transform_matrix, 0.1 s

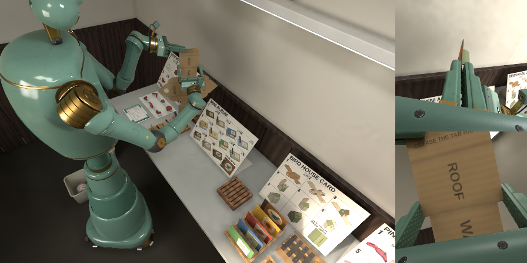R 537 50 1350, 22 87 44, 97 -25 0, 97. L 503 59 1447, 95 -25 -20, -26 -97 -2, 4. Base. Camera 59 -878 1981, 36 59 -72, 89 -46 6
right matrix: -0.115 0.968 0.224 0.537 -0.424 -0.251 0.870 0.050 0.898 0.005 0.439 1.350; gripper: 0.097
left matrix: 0.193 -0.256 0.947 0.503 -0.067 -0.967 -0.247 0.059 0.979 -0.015 -0.204 1.447; gripper: 0.004
base: 0.000 0.000 0.000

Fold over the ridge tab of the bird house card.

right matrix: -0.115 0.968 0.224 0.538 -0.424 -0.252 0.870 0.050 0.898 0.005 0.439 1.350; gripper: 0.087
left matrix: 0.194 -0.256 0.947 0.503 -0.067 -0.967 -0.247 0.059 0.979 -0.016 -0.205 1.448; gripper: 0.016
